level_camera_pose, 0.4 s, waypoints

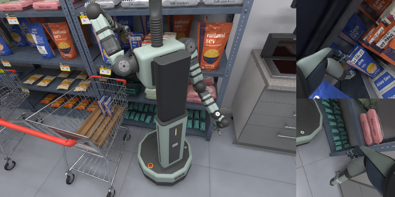R 455 1067 769, 20 97 -12, -15 15 98, 81, tips 13 -10 103, 18 89 104, 3 90 105, -11 90 102. L -198 468 1299, 11 90 42, -23 43 -87, 37, tips 13 -15 105, 18 -64 106, 3 -65 106, -11 -65 102. Base. Camera 1631, -5 67 74, 100 8 0
R614767442520597488485515598081t500500500i500500500m500500500r500500500 L450617575511590542477543413037t500500500i500500500m500500500r500500500 B500500500

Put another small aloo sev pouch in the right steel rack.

L431648563499592540513539409037i500501500
